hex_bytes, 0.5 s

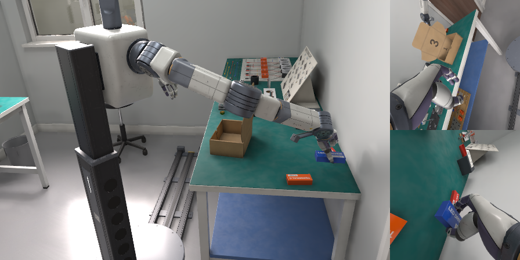R 486 687 1113, 42 91 -6, 14 0 99, 43, tips 16 16 124, 23 74 125, 6 73 125, -10 42 57, -21 41 52. L -165 597 1645, 19 97 17, -66 0 75, 36, tips 15 -21 125, 24 -72 126, 6 -73 126, -10 -40 67, -22 -39 60. Base. Camera 764, -2 44 90, 100 6 0

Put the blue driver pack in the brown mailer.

7927FC707800800800B558008008008008008008008008008008008008008008008008008008008008009EE800800800800800800800800800800800800800800800800800800
